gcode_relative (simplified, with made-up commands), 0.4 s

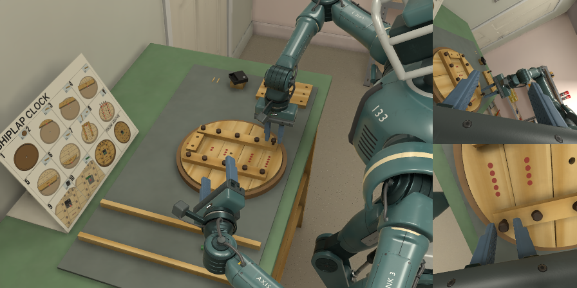R 359 -176 72, 0 0 -100, 100 -9 0, 25. L 435 182 268, 26 -97 0, -62 -16 77, 73. Base. Camera 244 915 1054, 19 -71 -68, -97 -24 -1

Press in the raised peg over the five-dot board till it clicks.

T1 G91 G1 X0.0 Y0.7 Z10.0
